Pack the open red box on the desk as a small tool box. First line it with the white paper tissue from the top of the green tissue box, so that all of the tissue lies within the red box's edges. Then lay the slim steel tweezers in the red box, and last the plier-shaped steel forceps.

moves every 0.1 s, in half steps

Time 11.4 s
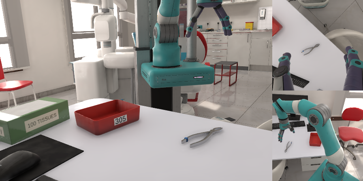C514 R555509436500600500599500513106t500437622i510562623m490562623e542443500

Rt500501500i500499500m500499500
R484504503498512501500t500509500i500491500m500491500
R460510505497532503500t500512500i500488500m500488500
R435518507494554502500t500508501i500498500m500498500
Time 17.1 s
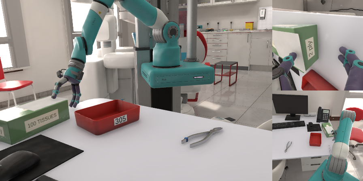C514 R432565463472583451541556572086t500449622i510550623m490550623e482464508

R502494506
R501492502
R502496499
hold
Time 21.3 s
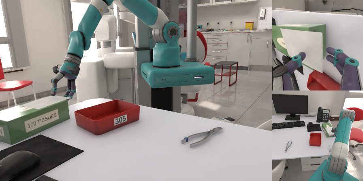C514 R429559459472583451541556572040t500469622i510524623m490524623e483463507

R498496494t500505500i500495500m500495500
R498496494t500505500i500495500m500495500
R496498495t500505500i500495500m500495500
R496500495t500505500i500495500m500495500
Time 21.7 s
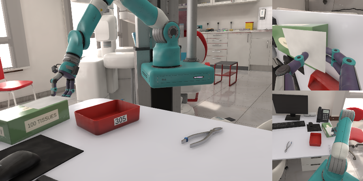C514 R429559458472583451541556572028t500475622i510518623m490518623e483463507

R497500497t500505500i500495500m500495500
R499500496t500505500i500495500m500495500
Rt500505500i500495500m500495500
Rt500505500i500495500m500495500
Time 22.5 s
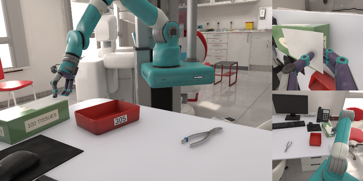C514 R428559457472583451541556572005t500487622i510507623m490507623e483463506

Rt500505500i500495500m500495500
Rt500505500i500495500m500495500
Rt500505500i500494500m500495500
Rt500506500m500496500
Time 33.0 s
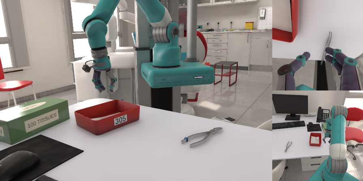C514 R470558473508599508418502556030t500477622i510522623m490522623e498455499

R507516565485538520500
R506516557489528515500
R506516547494516508500
R504512533
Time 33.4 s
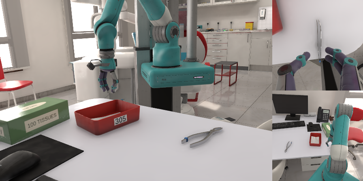C514 R471561484500600500429500570030t500477622i510522623m490522623e500449507

R502506514500502500500
hold
hold
R499512498
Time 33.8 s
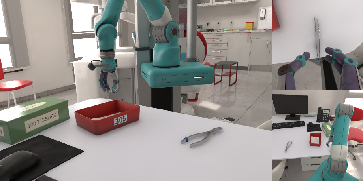C514 R471562485500600500429500571030t500477622i510522623m490522623e499449507

R497526497
R496538495
R496544495
R497540497
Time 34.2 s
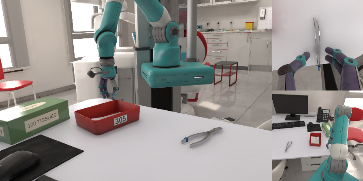C514 R470570485500600500429500570030t500477622i510522623m490522623e495454504

R499534498
R499526498
R500518500
R500508500
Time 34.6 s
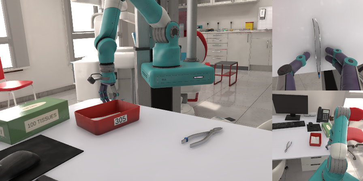C514 R470574484500600500429500571030t500477622i510522623m490522623e492458502

hold
hold
Rt500505500i500495500m500495500
hold
Rt500505500m500495500
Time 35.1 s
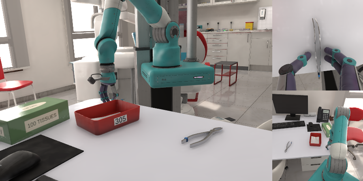C514 R470574484500600500429500570023t500481622i510519623m490519623e492458502

Rt500505500i500495500m500495500
Rt500505500i500495500m500495500
Rt500505500i500495500m500495500
Rt500505500i500495500m500495500
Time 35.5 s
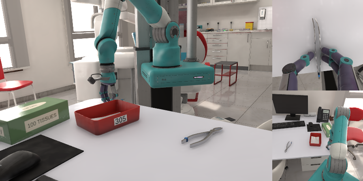C514 R470574484500600500429500570012t500487622i510514623m490513623e492458502

Rt500505500i500495500m500495500
Rt500501500i500495500m500499500
Rt500508496i500494497m500494497
Rt500516492i500489495m500488495
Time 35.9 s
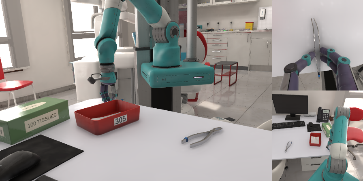C514 R470574484500600500429500570008t500489622i510511623m490511623e492458502

Rt500522487i500484492m500483492
R500494500t500521488
R500482497i500484492m500483492
R499466493501500502500t500516491
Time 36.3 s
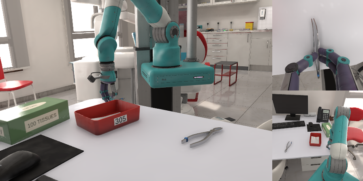C514 R470572484500600500429500570000t500494620i510507621m490507622e493457502

R500450484i500487494
R501444460505500506500
R501448426511502509500
R500456401516504513500
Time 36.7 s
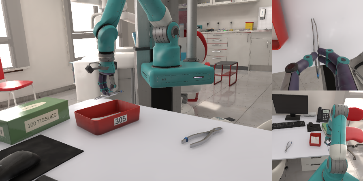C514 R470561473495600505430493571000t500493620i510506621m490506621e500452501

R500464388518504516500
R500470391517504517500
R501478398514502517500
R501486411512502514500
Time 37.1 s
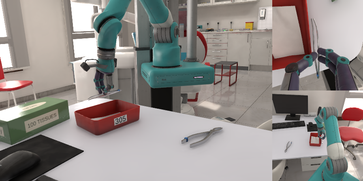C514 R470555452484597517433476570000t500493620i510506621m490506621e505459488

R501496421509502511500
R502502433506502508500
R500508448505502506500
R499508464
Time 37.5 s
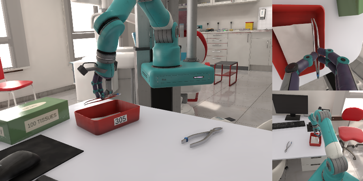C514 R470556439479595523436469570000t500493620i510506621m490506621e507469479

hold
hold
hold
R500500500
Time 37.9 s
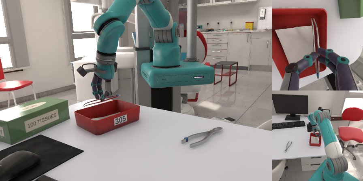C514 R469556438479595523436469570000t500493621i510506621m490506621e507471478

R499510498
R500526500
R500542500
R502552499
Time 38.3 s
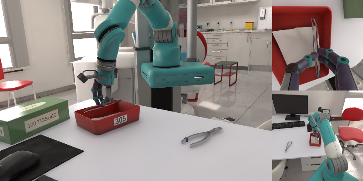C514 R469562438479595523436469570000t500493621i510506621m490506621e506473476

R502552499
R500546500
R500534500
R500524500
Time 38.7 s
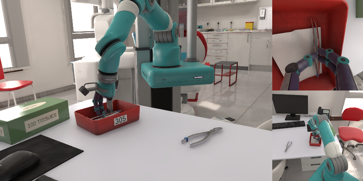C514 R470571438479595523436469570000t500493621i510506621m490506621e505479474

R500514500
R500506500
R500502500
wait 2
Rt500515491i500490495m500490495
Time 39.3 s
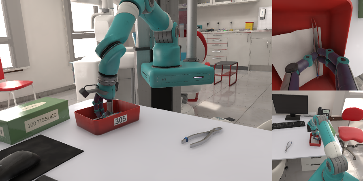C514 R469572438479595522436469570000t500493621i510506621m490506621e505480473

Rt500506497i500498499m500498499
Rt500494500i500507501m500507501
Rt500490502i500510502m500510502
Rt500488502i500511502m500510502
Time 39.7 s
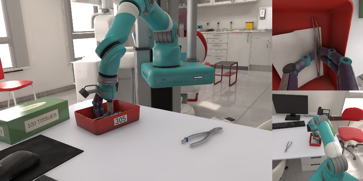C514 R470572438479595522436469570008t500489621i510511622m490511622e505480473

Ri500506501m500506501
Rt500496501
Rt500497501
R500496500
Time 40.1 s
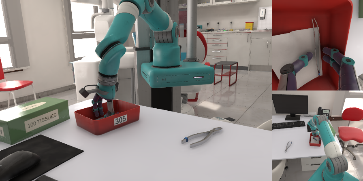C514 R470572438479595522436469570019t500483622i510517623m490517623e505480473

R500490500
R500478500
R500466500t500501500
R500454500
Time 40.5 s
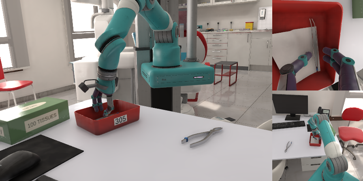C514 R470567438479595522436469570021t500482622i510517623m490517623e505477475

R500446500
R500444500
R500448500
R500464500
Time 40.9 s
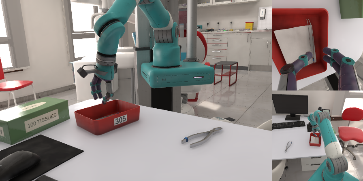C514 R470556438479595522436470570020t500482622i510517623m490517623e507471477

R500482500
hold
hold
hold
R522500489499500498500t500491500i500508500m500508500
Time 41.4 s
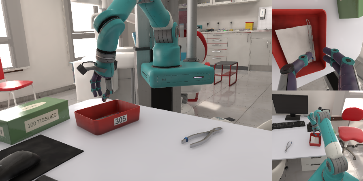C514 R470555438479595522436469570021t500482622i510517623m490518623e507470478

R546498477497500497500t500486500i500514500m500514500
R568498466495502497500i500512500m500512500
R580500462493504495500
R595502454491504492500
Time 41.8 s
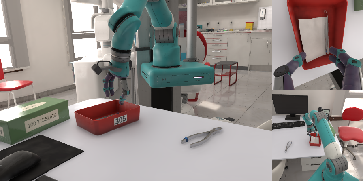C514 R484555431482597519436474572046t500469622i510530623m490530623e513470476

R607504450489504491500
R611506449488504489500
R611508449487506487500
R610510447487506487500
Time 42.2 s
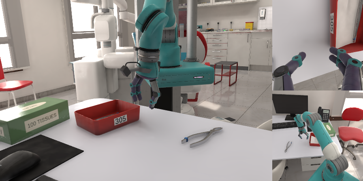C514 R507556420489599511437485576047t500468622i510530623m490530623e522471472

R608512449487506487500
R604512450488504489500
R596512453489504491500
R587512458491504492500
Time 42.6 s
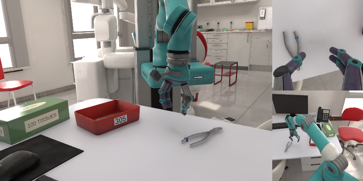C514 R528559410496600504439494579047t500468622i510530623m490530623e531476468

R579512463492504494500
R567512468494502492500
R557512471495502494500
R546510477
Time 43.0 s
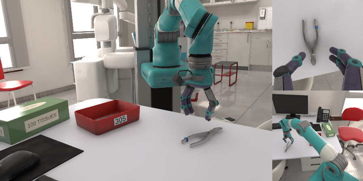C514 R541561403500600501440499580047t500468622i510530623m490530623e538483465

R537508482
R522506489
hold
R500500500
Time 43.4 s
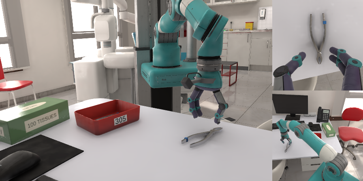C514 R545562401500600500440500580047t500468622i510530623m490530623e540487464

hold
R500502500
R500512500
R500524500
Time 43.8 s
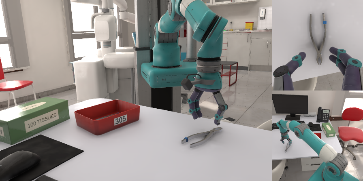C514 R545563401500600500440500580047t500468622i510530623m490530623e540487464

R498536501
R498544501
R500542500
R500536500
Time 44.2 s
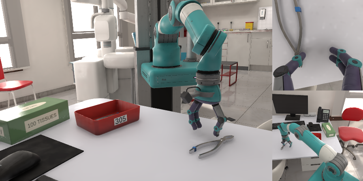C514 R545571401500600500440500580047t500468622i510530623m490530623e540492463

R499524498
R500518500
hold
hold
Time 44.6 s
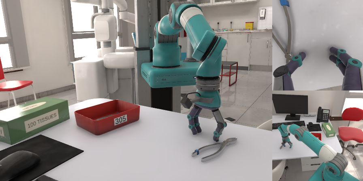C514 R545575401500600500440500580048t500468622i510531623m490531623e540494462

R499490498500498500500t500496500i500505500m500504500
R500476497498494501500i500506500m500506500
R499472496497476503500t500496500i500504500m500505500
R500476497495454504500m500502500
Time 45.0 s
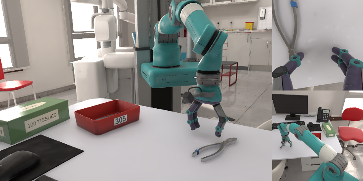C514 R545571401499600499435500576056t500465622i510535623m490535623e541492463

R499478493492432506500
R501478489492416509500
R500480484493406514500
R500484482494400515500
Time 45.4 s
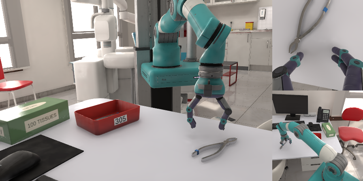C514 R545566398494599492402496521057t500464622i510535623m490535623e542487464

R499486480494398518500
R500488482495396519500
R500488482498396523500
R500490482501398526500
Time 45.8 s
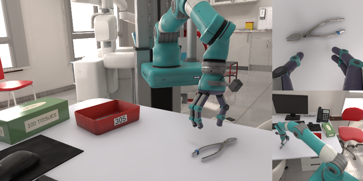C514 R545564394489598483415482450057t500464622i510535623m490535623e543486465

R499490480500398528500
R499490480500398528500
R499490480503400531500
R500492479504402533500
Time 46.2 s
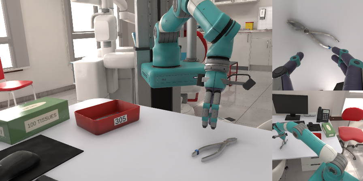C514 R544562390483595475474471408057t500464622i510535623m490535623e545485465

R500494479507408533500
R499494480507414533500
R499496480507422530500
R500498482506430529500
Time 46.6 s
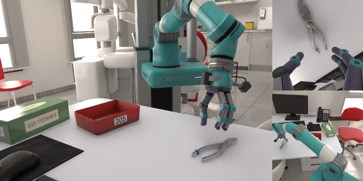C514 R544561385479593468536477410057t500464622i510535623m490535623e546486465

R500502482506440526500
R499502483505450525500
R498504486504460520500
R500504487504468515500
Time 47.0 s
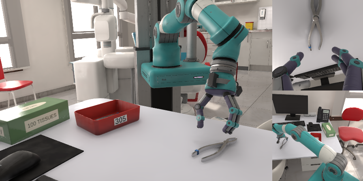C514 R544561382476590464565488425057t500464622i510535623m490535623e547489464

R501502492502482509500
hold
hold
R498500501500500500500
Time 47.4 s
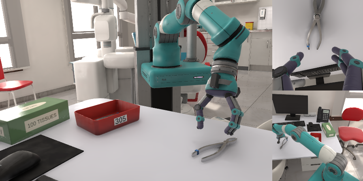C514 R544561381476590463571491431057t500464622i510535623m490535623e547491464

hold
R500500500
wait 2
R497512497
R496526495500502500500
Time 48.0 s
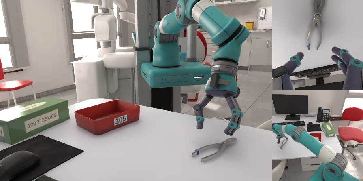C514 R544561381476590463571491431057t500464622i510535623m490535623e547491464

R492538494500504500500
R492542494
R495538494500502500500
R498534494
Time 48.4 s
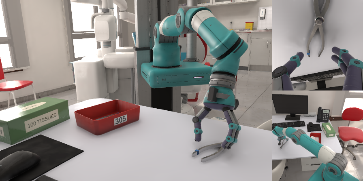C514 R543569380475590464570491429057t500464622i510535623m490535623e547499462

R497526497
R499518498
hold
hold
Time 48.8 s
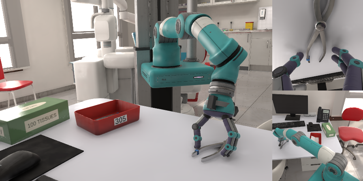C514 R542574380475590464570492429057t500464622i510535623m490535623e547503462

hold
Rt500508500i500491500m500492500
Rt500512500i500488500m500488500
Rt500512500i500488500m500488500
Rt500512500i500489500m500488500
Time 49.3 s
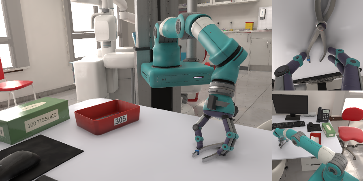C514 R542574380474590464570492429039t500472622i510526623m490526623e547503462

Rt500504499i500498499m500499499
Rt500512496i500492497m500495498
Rt500520493i500484495m500490496
Rt500520493i500482495m500488497
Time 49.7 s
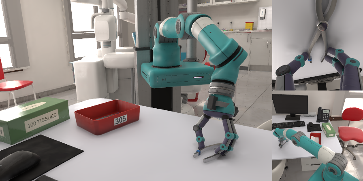C514 R542574380475590464570492429034t500475622i510526623m490521622e547503462

R500496500t500516495i500483496m500490497
R500490500t500515496m500491498
R498476501
R497460503
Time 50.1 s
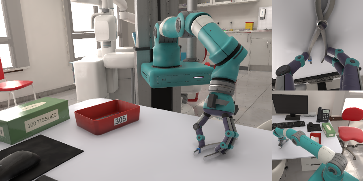C514 R542572380475590464570491429033t500475622i510526623m490520622e547501462

R494450505t500516495m500490497
R489446509t500519494i500481495m500488496
R485450513t500521493i500480494m500487496
R483456514t500522492i500479494m500486495
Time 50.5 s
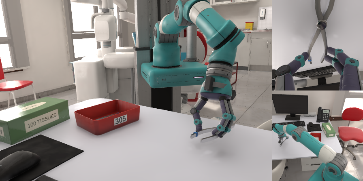C514 R540562381475590464570491429033t500475622i510525623m490520622e545490464

R486470512
hold
hold
R500500500
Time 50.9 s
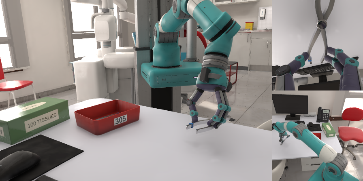C514 R539558383475590464570491429033t500475622i510525623m490520622e544486465

hold
R490496506
R471494519502500499500
R450490531502500496500
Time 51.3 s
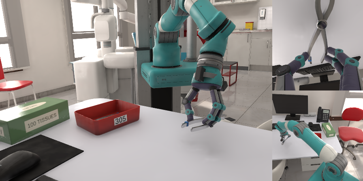C514 R535557385475590465570491429033t500475622i510525623m490520622e543483466

R435488541502498496500
R420488551505498496500
R410488560506498495500
R401488565508498494500
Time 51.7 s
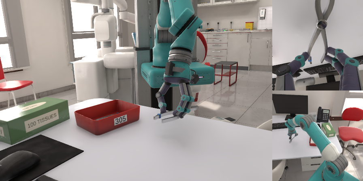C514 R518555396479592466571490430033t500475622i510525623m490520622e534471471

R398488565508498494500
R396492566508498494500
R396494566508498494500
R401494565508498494500
